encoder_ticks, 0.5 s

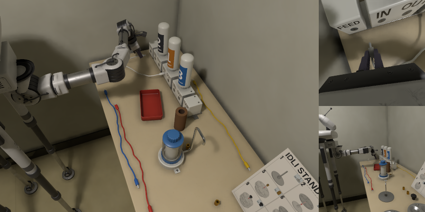R joints 8 92 -92 81 71 -84 77, 824 309 53, 37 -3 -93, -5 -100 1, 13. Torso joints 629. Base. Camera 487 -820 968, 25 59 -77, 93 -37 2
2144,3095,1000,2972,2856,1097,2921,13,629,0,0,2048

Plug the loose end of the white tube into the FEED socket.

2071,3080,1000,2839,2850,1132,2840,0,630,0,0,2048
